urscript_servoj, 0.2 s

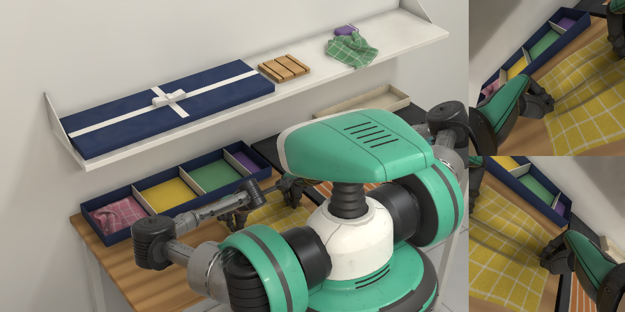R joints 103 63 -123 115 -143 49 -99, 502 -238 795, 0 0 -100, 100 -3 0, 0, tips 15 37 125, 23 52 125, 2 47 125, -10 41 58, -21 40 53. L joints 82 17 -98 95 36 -73 87, 508 -52 796, -1 -1 -100, -100 5 1, 0, tips 14 -36 125, 23 -47 125, 4 -46 125, -10 -41 58, -21 -41 52. Torso joints 230. Base. Camera -683 749 2119, 66 -44 -60, -55 -83 0
servoj([1.7980, 1.0921, -2.1547, 2.0091, -2.4910, 0.8482, -1.7348]) # right
rq_move(255) # right
set_thumb([0.015, 0.037, 0.125]) # right
set_index([0.023, 0.052, 0.125]) # right
set_middle([0.002, 0.047, 0.125]) # right
set_ring([-0.010, 0.041, 0.058]) # right
set_little([-0.021, 0.040, 0.053]) # right
servoj([1.4235, 0.3047, -1.7080, 1.6568, 0.6212, -1.2769, 1.5215]) # left
rq_move(255) # left
set_thumb([0.014, -0.036, 0.125]) # left
set_index([0.023, -0.047, 0.125]) # left
set_middle([0.004, -0.046, 0.125]) # left
set_ring([-0.010, -0.041, 0.058]) # left
set_little([-0.021, -0.041, 0.052]) # left
set_torso([0.230])
set_base([0.000, 0.000, 0.0000])

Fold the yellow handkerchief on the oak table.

servoj([1.8282, 1.1222, -2.1499, 2.0399, -2.4617, 0.8605, -1.7741]) # right
set_thumb([0.017, 0.058, 0.117]) # right
set_index([0.021, 0.045, 0.122]) # right
set_middle([0.005, 0.039, 0.120]) # right
set_ring([-0.010, 0.042, 0.056]) # right
set_little([-0.021, 0.041, 0.052]) # right
servoj([1.4383, 0.3104, -1.6946, 1.6827, 0.6373, -1.3161, 1.5189]) # left
set_thumb([0.017, -0.058, 0.117]) # left
set_index([0.021, -0.039, 0.121]) # left
set_middle([0.005, -0.039, 0.121]) # left
set_ring([-0.011, -0.042, 0.057]) # left
set_little([-0.021, -0.041, 0.051]) # left
